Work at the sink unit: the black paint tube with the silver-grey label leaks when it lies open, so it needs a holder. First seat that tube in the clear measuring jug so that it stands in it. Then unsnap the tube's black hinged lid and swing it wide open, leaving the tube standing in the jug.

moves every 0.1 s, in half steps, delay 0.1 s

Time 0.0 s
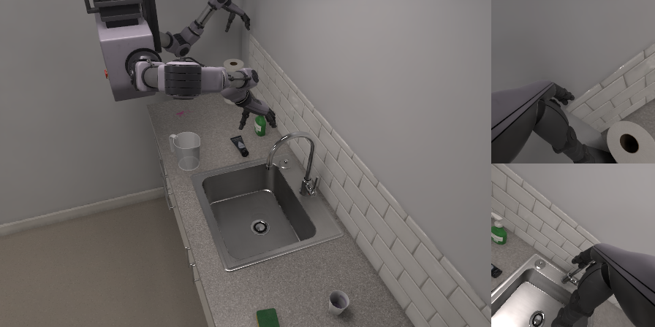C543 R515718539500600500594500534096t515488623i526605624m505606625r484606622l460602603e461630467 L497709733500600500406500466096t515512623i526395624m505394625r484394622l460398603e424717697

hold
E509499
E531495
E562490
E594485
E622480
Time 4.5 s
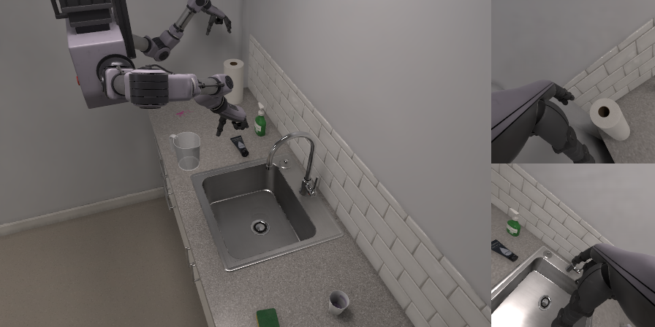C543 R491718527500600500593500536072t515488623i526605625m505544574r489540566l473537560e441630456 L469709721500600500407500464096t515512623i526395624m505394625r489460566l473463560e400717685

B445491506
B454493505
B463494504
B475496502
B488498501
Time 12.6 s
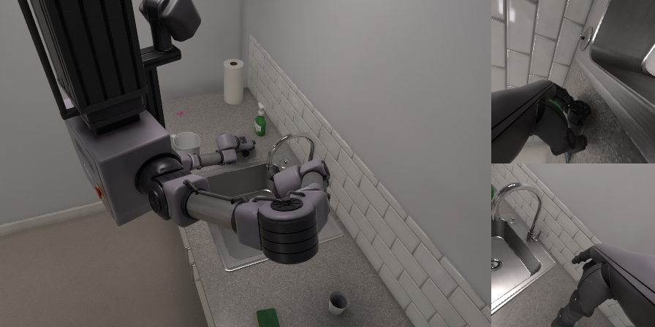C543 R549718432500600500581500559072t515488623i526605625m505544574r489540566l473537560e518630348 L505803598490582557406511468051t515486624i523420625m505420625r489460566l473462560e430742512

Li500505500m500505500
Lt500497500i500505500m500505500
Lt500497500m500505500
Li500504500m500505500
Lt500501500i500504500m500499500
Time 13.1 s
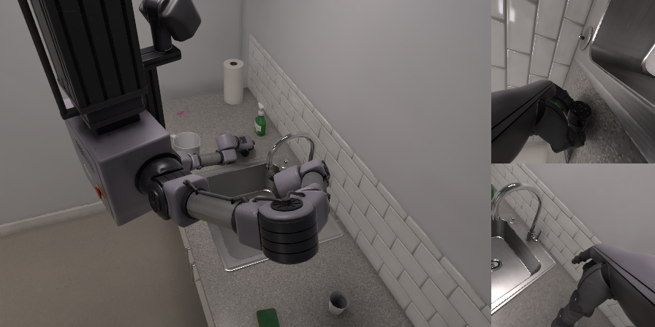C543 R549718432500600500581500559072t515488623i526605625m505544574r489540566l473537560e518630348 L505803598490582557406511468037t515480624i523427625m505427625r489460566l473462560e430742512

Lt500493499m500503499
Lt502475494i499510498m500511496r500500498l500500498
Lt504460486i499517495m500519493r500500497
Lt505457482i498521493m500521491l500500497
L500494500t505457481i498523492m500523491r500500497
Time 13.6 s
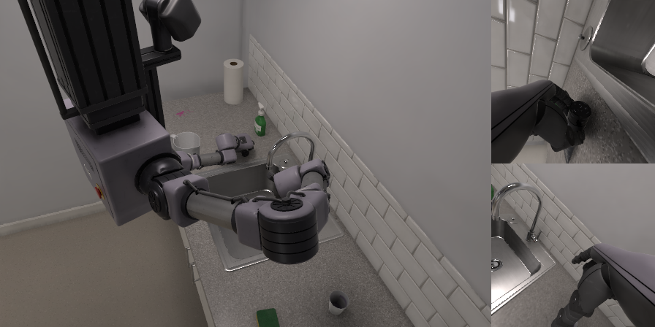C543 R549718432500600500581500559072t515488623i526605625m505544574r489540566l473537560e518630348 L505802598490582557406511468033t515477624i523429625m505429625r489460564l473462558e430742512

L500468500r500500497l500500498
L503436498499500498500l500500498
L510412494491500496500r500500497l500500498
L518402484481500496500
L531402471469500491500r500499497l500499498
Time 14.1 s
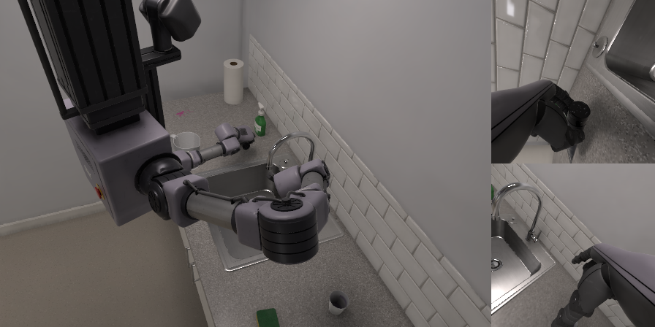C543 R549718432500600500581500559072t515488623i526605625m505544574r489540566l473537560e518630348 L506788596492585553406511467032t515477624i523430625m505429625r489460560l473462555e429743510

L540412459458502489500
L545420455452502487500
L547422454449502487500r500499498l500499498
L549424453448502485500
L547426454448502485500
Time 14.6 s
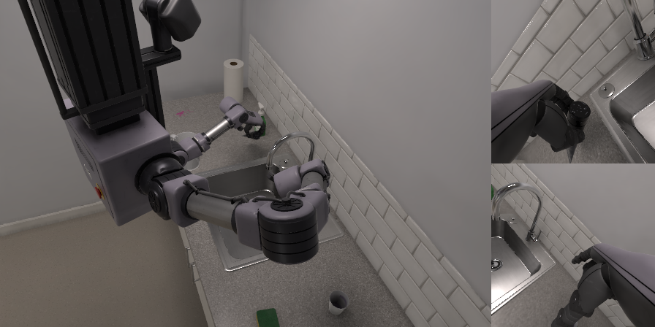C543 R549718432500600500581500559072t515488623i526605625m505544574r489540566l473537560e518630348 L518766583503599514407508465032t515477624i523430625m505429625r488458556l472461552e437738513

L547424454447502486500
L547426454447502486500
L549428453446502484500
L549428453446502484500
L547430454448500485500
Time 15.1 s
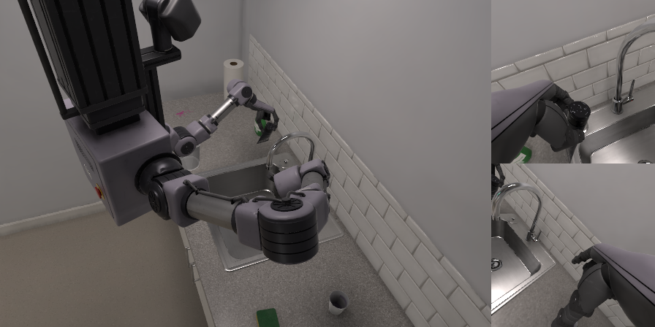C543 R549718432500600500581500559072t515488623i526605625m505544574r489540566l473537560e518630348 L532746568516592465407503465032t514477624i523430625m505429625r488458556l472460551e445729523

L547434454449500487500
L541444460455502488500
L531454471465500489500
L517474485480500494500
hold
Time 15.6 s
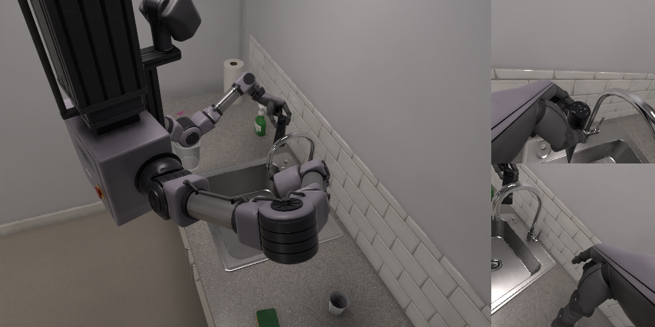C543 R549718432500600500581500559072t515488623i526605625m505544574r489540566l473537560e518630348 L542731557524572435406500465032t514477624i523430625m505429625r488458556l472460551e449722528

hold
hold
hold
Lt507458481r500499500l500499499 B497504500
L500498500 B491510500
B484518501
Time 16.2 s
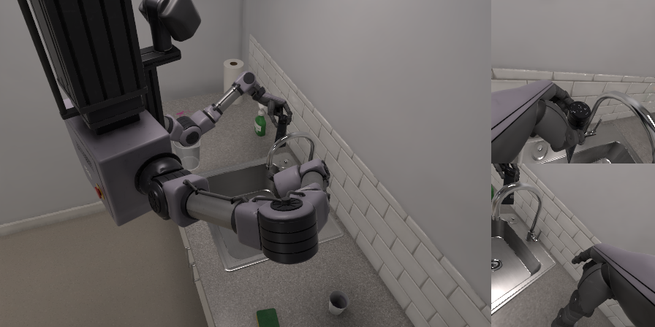C543 R549718432500600500581500559072t515488623i526605625m505544574r489540566l473537560e517630348 L542730556525569432406500465032t514477624i523430625m505429625r488458556l472460551e449721529

B478525501
L498500501 B472531501
B467536501
B464540501
B460545501
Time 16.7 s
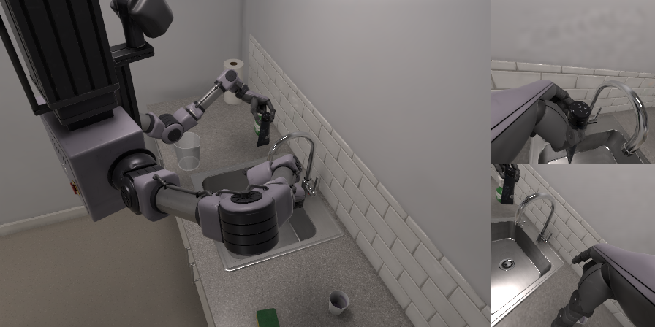C543 R529718436500600500580500560072t515488623i526605625m505544574r489540566l473537560e499630352 L523730560525569432406500465032t516477624i523430625m505430625r488457556l472459550e430721533

B457548501
B457549501
B455550501
B455551501
B456549501
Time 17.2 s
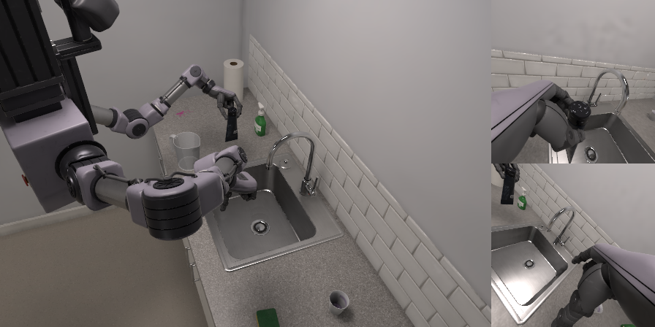C543 R495718444500600500580500560072t515488623i526605625m505544574r489540566l473537560e465630360 L488730568525569433406500465032t516477624i523430625m505430625r488457556l472459550e395721540

B458547501
B461543501
B465539501
B469535501
B474530501
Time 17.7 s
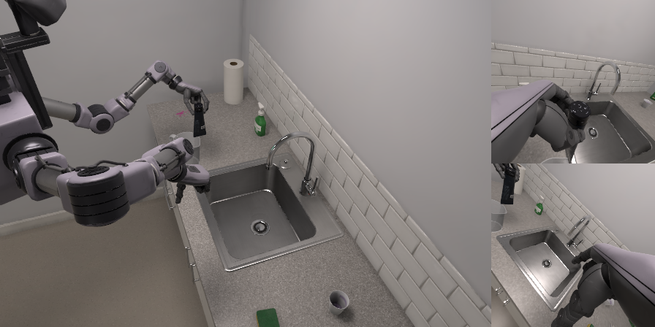C543 R464719450500600500580500560072t515488623i526605625m505544574r489540566l473537560e432630367 L457730574526569433407500464032t516477624i523430625m505430625r488457556l472459550e361721547

B480522501
B486515500
B492509500
hold
hold
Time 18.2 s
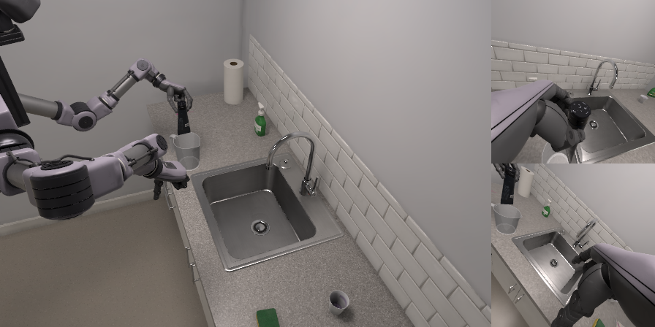C543 R447719454500600500580500560072t515488623i526605625m505544574r489540566l473537560e417630370 L439730578526569433407500464032t516477624i523430625m505430625r488457556l472459550e346721550

hold
hold
hold
Rt500503501i500497501 L504524495503500501500
Rt500506501i499493501 L506550491504502500500
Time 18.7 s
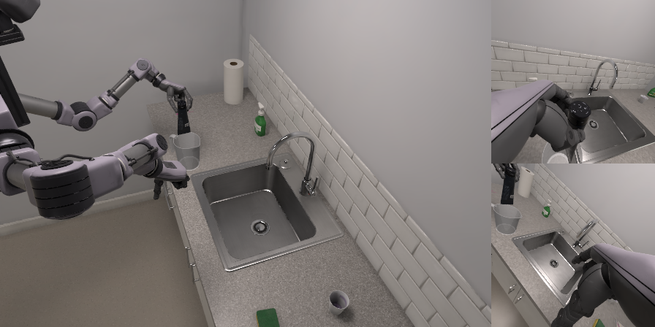C543 R447718454500600500580500560072t515488623i526605625m505544574r489540566l473537560e417630370 L439730578526570433407500464032t516477624i523430625m505430625r488457556l472459550e347721550

Rt500509501i499491501 L508572486507502500500
Rt500511501i499490500 L509584488510500501500
Rt500511500i499490500 L510590485508500502500
Rt500511500i499490500 L507592484508500502500
Rt500511500i499490500 L506582487508500502500
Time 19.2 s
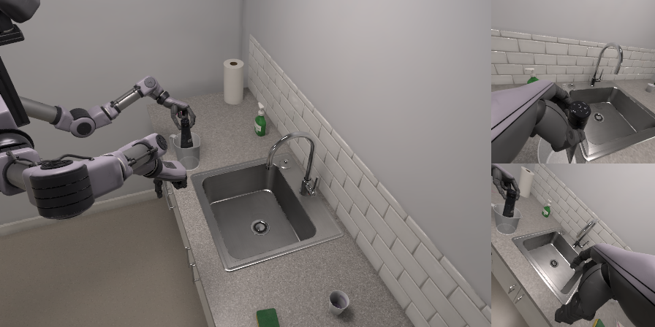C543 R447718454500600500580500560050t515502625i524590626m505544574r489540566l473537560e417630370 L441752575524574438406501465032t516477624i523430625m505430625r488457556l472459550e346725545

Rt500506500i500495500 L504574488508500502500
Rt500511500i499490500m500500499r500500499l500501499 L504562488505500501500
Rt500499500i500499500m500500499r500499500 L503550489505498501500
Rt500501500i500497500m500500501r500499500 L503538493
Rt500501499i500495499m500500501r500500501 L503530493503500501500
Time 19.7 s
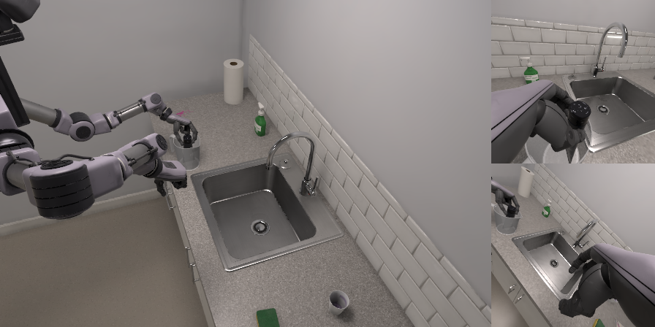C543 R447718454500600500580500560034t515513625i523580626m505544574r489540566l473538559e417630370 L442770572523578442406502465032t516477624i523430625m505430625r488457556l472459550e346727541

Rt501520497i498478495m500500498r500501498l500500499 L502522496
Rt500499500i500499500m500500499r500501500l500500501 L502518496503500501500
Rt500499501i501505501 L501510497
Rt499492501i501512502m500500501
Rm500500501
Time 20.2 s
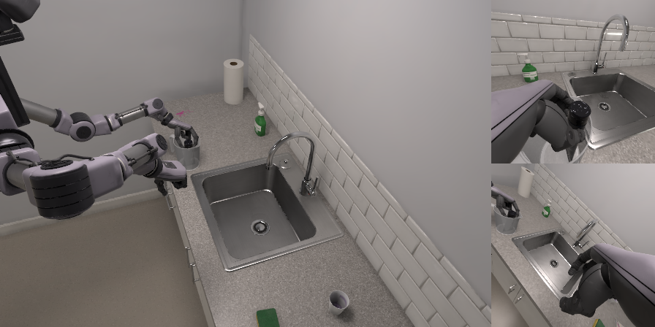C543 R447718454500600500580500560029t515516625i523575625m505543573r489540566l473538560e417630370 L443775571523579443406502466032t516477624i523430625m505430625r488457556l472459550e347726540

Ri500502500 Lt504458481
Rt500499500 L500502500t502467488i499518495m500517494
L498502501t501488498i500506499m500506499
L497500502t501500500i500499500m500499500
Lt500501500
Li500499500
Lt500500499m500499500
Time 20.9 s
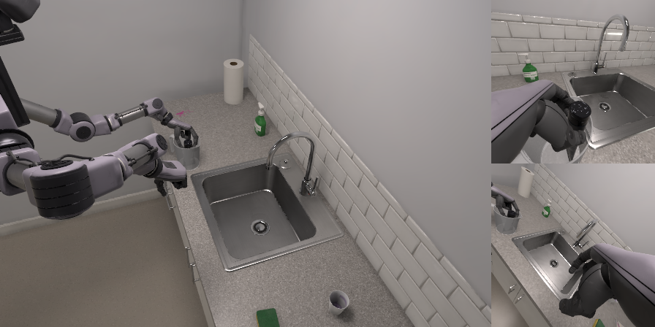C543 R447719454500600500580500560032t515514624i523578625m505543574r489540566l473538560e417630370 L443775571523579443406502466036t516479625i523428625m505428625r488457556l472459550e347727540

Lt500502500i500497500m500497500
Lt500505500i501495500m500495500r500501503l500501502
Lt499504500i501495500r500501505l501502505
Lt499501500i500498500m500499500r500501505l501502506
Li500501500m500501500r500501506l501502506
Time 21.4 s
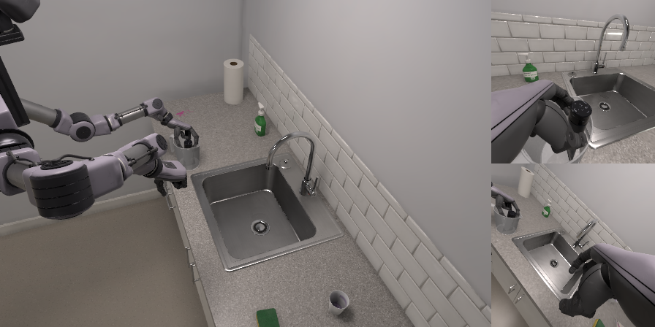C543 R447718454500600500580500560032t515514624i523578625m505543574r489540566l473538560e417630370 L443775571523579443406502466044t516482624i523423625m505423625r488458558l472461552e347727540

L502500499i500502500m500502500r500501505l500501504
Lt500499500i500502500r500501504
Ll500500501
Li500501500l500500501
Lr500500501
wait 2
R503500501502500499500
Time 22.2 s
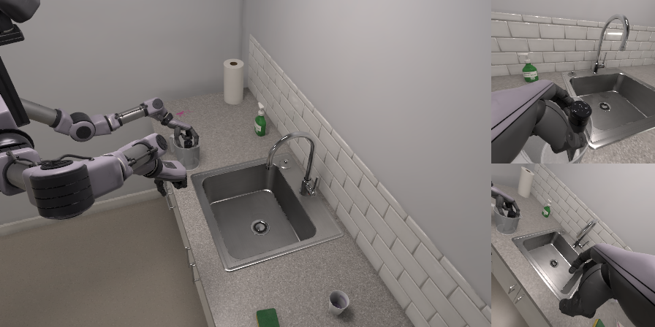C543 R447718454500600500580500560032t515514624i523578625m505543574r489540566l473538560e417630370 L443775571523579443406502466042t515482624i523425625m505425625r489460566l473463559e347726540

R508498502504502500500
R515498505506502499500
R522498505509504499500
R527496507511506498500
R530496507515506498500
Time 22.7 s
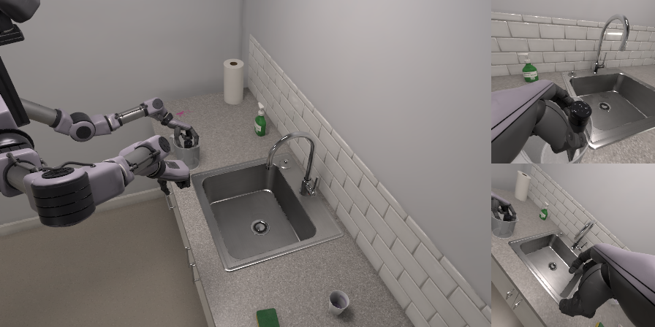C543 R450718455501600505581497559032t515514624i523578625m505543574r489540566l473538560e418635367 L443775571523579443406502466042t515482624i523425625m505425625r489460566l473463559e347726540

R537498508517506497500
R538500510520508498500
R546500507520510498500e500564481
R549502508521512497500e500580477
R551506507522512498500e499594482
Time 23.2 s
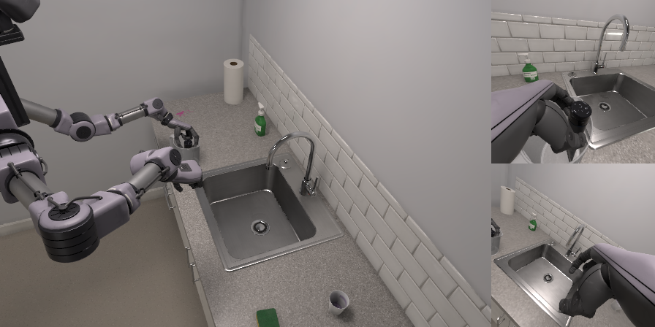C543 R461717458504598521585486551032t515514624i523578625m505543574r489540566l473538560e418651360 L443775571523579443406502466042t515482624i523425625m505425625r489460566l473463559e347726540

R552512508523512500500 L500500500
R552518508525514499500
R551526511526516501500
R549532512525516503500
R544540518524514504500
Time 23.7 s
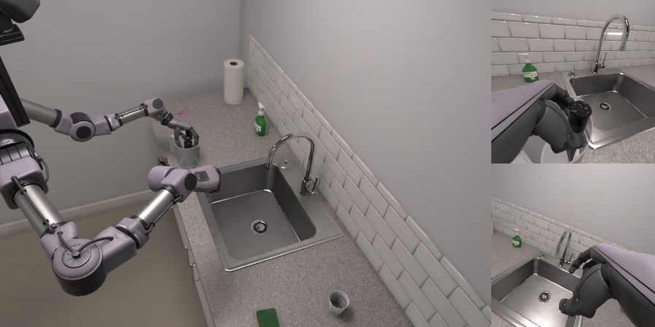C543 R475721461508591542590476536032t515514624i523578625m505543574r489541566l473538560e416680358 L443775571523579443406502465042t515482624i523425625m505425625r489460566l473463559e347726540

R540546523523514507500
R535554530524514509500
R527558540522514510500
R518566550521512511500
R508566560520510514500
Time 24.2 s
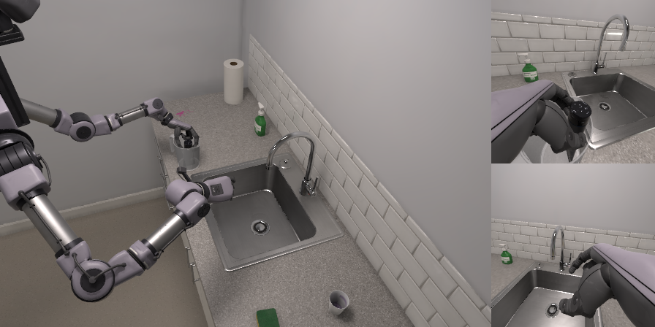C543 R486734469507580560596478518032t515514624i523578625m505543574r489541566l473538560e412712370 L443775571523579443406502466042t515482624i523425625m505425625r489460566l473463559e347726540

R499568573518508515500
R490566583518506515500
R479562592517504516500
R471556599515500517500
R464548606515498517500
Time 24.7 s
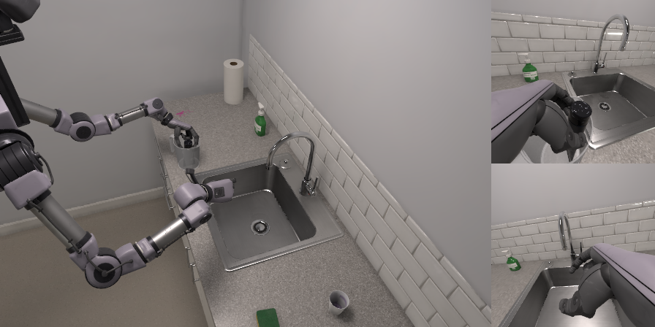C543 R484752491500568573599490509032t515514624i523578625m505543574r489541566l473538560e404735396 L443775571523579443406502465042t515482624i523425625m505425625r489460566l473463559e347726540

R455542611515496517500
R450532610511494514500
R446524607511494514500
R441518608510492513500
R440510602509492511500
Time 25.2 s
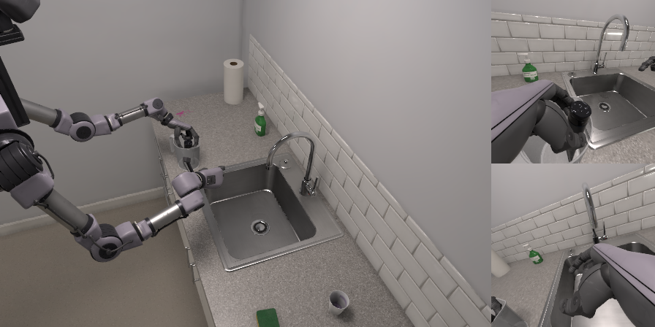C543 R473762519488559580599502513032t515514624i523578625m505543574r489541566l473538560e395745423 L443775571523579443406502466042t515482624i523425625m505425625r489460566l473463559e347726540

R442504593509492511500
R446500581508492509500
R452496571505492509500
R456494559504492507500
R465492547505494504500
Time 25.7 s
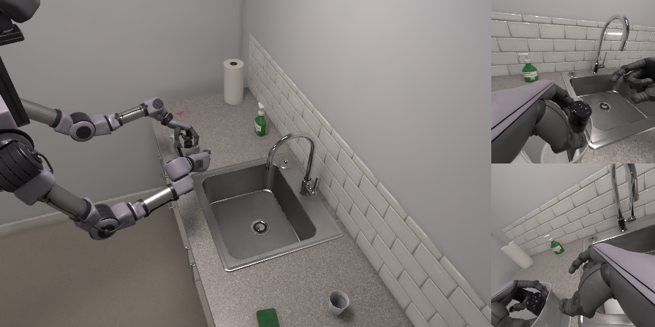C543 R455763547475549583597512522032t515514624i523578625m505543574r489541566l473538560e387746443 L443775571523579443406502466042t515482624i523425625m505425625r489460566l473463559e347726540

R472494535504496502500
R483498522501496502500
R492498510501498502500
hold
hold
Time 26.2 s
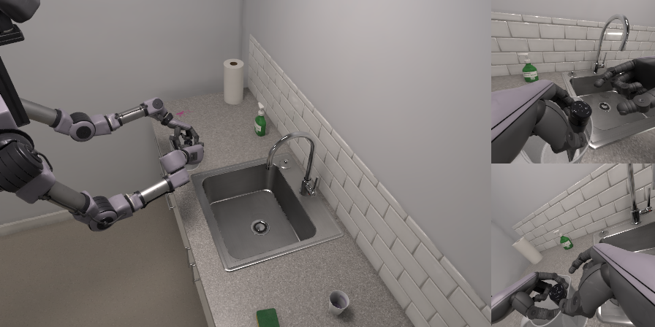C543 R448762556471547584596514526032t515514624i523578625m505543574r489541566l473538560e385745449 L443775571523579443406502466042t515482624i523425625m505425625r489460566l473463559e347726540

hold
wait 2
R494512518t500501500
R489524537500498500500t500510499i499491499m500500499r500500499l500500499
R485524542t500502500i500499500m500500501r500499500l500499500
R488520535500498500500t501506499i500494499m500500499
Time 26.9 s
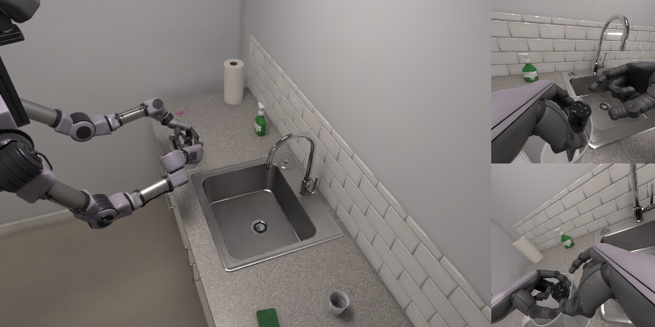C543 R447764559470546583595514527029t515516624i523577625m505543574r489541566l473538560e384744452 L443775571523579443406502466042t515482624i523425625m505425625r489460566l473463559e347726540

R490520527t500497500i500502500m500500501
R493514523500498500500t500498500
R496506512
Ri500501501
hold
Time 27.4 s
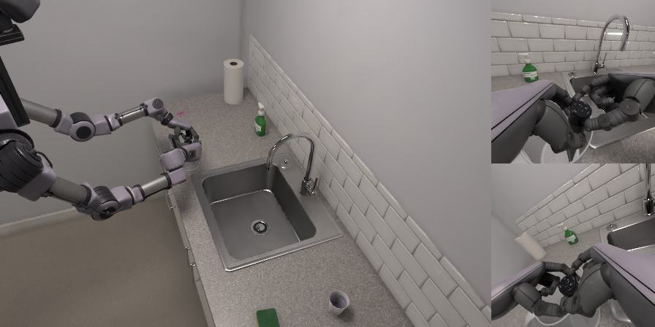C543 R444768566468546583595514528027t515518624i523575625m505543575r489540566l473537560e385741457 L443775571523579443406502465042t515482624i523425625m505425625r489460566l473463559e347726540

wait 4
R502500499
hold
hold
hold
Rt500503500i500495499
Rt500505500i499494499
Ri499495500
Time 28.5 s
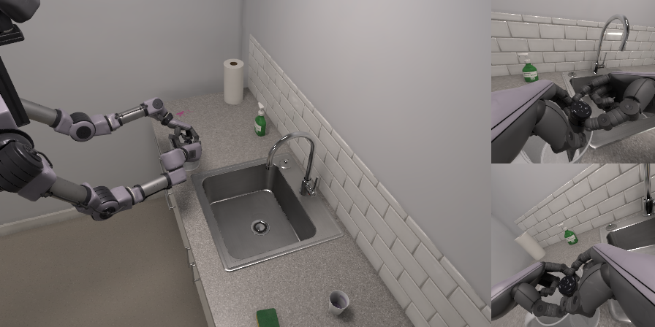C543 R445768566469546583595514528026t515518624i523574626m505543575r489540566l473537560e385741457 L443775571523579443406502466042t515482624i523425625m505425625r489460566l473463559e347726540

Rt500504500
Rt501507499i500493499m500500499
Rt502523494i498477492m500500497r500501498l500500498
Rt504536487i497465484r500500497l500500497
Rt503530490i497471488m500500497r500500497
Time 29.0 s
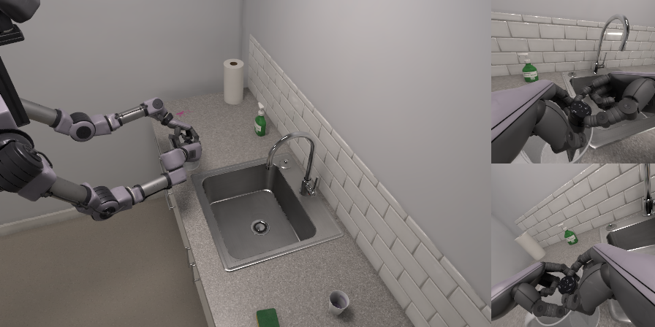C543 R445768566469546583595514528019t515523624i522569625m505544574r489540566l473537559e385741457 L443775571523579443406502466042t515482624i523425625m505425625r489460566l473463559e347726540

Rt504528491i498473490m500500497r500500497l500500497
Rt504524493i498477492m500500497r500500497
R501502502t504518495i498482494m500500497r500500497l500500498
R499500505t504513497i499486496m500500497r500500497l500500498 L499500498
Rt503509499i499490498m500500497r500501497l500501498
Rt502507499i499493498m500500497r500501497l500501498 L497500499
